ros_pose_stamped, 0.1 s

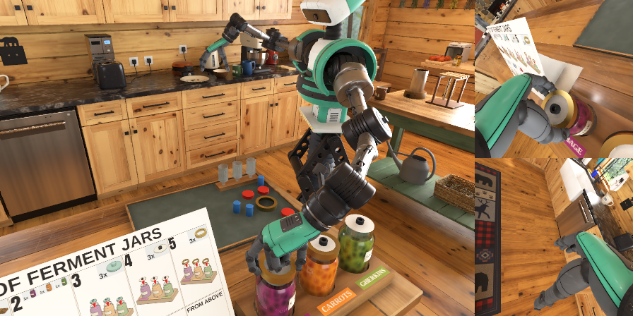R 432 -216 1273, 0 0 -100, 100 -7 0, 96, tips 15 -12 123, 21 106 124, 4 106 125, -13 107 122, -28 104 102. L 275 772 1081, 0 1 -100, -100 0 0, 66, tips 16 -7 124, 24 -88 125, 6 -87 125, -10 -40 58, -21 -40 53. Base. Camera 371 1212 1547, -3 -89 -46, -100 3 1
right_pose: {position: {x: 0.4317, y: -0.2160, z: 1.2728}, orientation: {x: -0.733, y: -0.681, z: 0.002, w: 0.000}}
right_gripper: {position: 0.0960}
right_thumb: {thumb_x: 0.0150, thumb_y: -0.0121, thumb_z: 0.1231}
right_index: {index_x: 0.0211, index_y: 0.1057, index_z: 0.1242}
right_middle: {middle_x: 0.0040, middle_y: 0.1063, middle_z: 0.1253}
right_ring: {ring_x: -0.0125, ring_y: 0.1067, ring_z: 0.1216}
right_little: {little_x: -0.0281, little_y: 0.1044, little_z: 0.1022}
left_pose: {position: {x: 0.2746, y: 0.7719, z: 1.0808}, orientation: {x: -0.709, y: 0.706, z: 0.003, w: 0.001}}
left_gripper: {position: 0.0661}
left_thumb: {thumb_x: 0.0161, thumb_y: -0.0065, thumb_z: 0.1244}
left_index: {index_x: 0.0244, index_y: -0.0880, index_z: 0.1254}
left_middle: {middle_x: 0.0060, middle_y: -0.0873, middle_z: 0.1253}
left_ring: {ring_x: -0.0097, ring_y: -0.0403, ring_z: 0.0584}
left_little: {little_x: -0.0213, little_y: -0.0402, little_z: 0.0532}
base: {forward: 0.0000, left: 0.0000, turn_left: 0.000}

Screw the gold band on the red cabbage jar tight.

right_pose: {position: {x: 0.4327, y: -0.2149, z: 1.2726}, orientation: {x: -0.733, y: -0.681, z: 0.003, w: 0.000}}
right_thumb: {thumb_x: 0.0149, thumb_y: -0.0120, thumb_z: 0.1231}
left_pose: {position: {x: 0.2746, y: 0.7713, z: 1.0784}, orientation: {x: -0.672, y: 0.741, z: -0.001, w: 0.002}}
left_gripper: {position: 0.0514}
left_thumb: {thumb_x: 0.0153, thumb_y: -0.0320, thumb_z: 0.1215}
left_index: {index_x: 0.0228, index_y: -0.0759, index_z: 0.1253}
left_middle: {middle_x: 0.0064, middle_y: -0.0753, middle_z: 0.1241}
left_ring: {ring_x: -0.0097, ring_y: -0.0411, ring_z: 0.0567}
left_little: {little_x: -0.0211, little_y: -0.0408, little_z: 0.0522}
base: {forward: 0.0001, left: 0.0001, turn_left: 0.000}
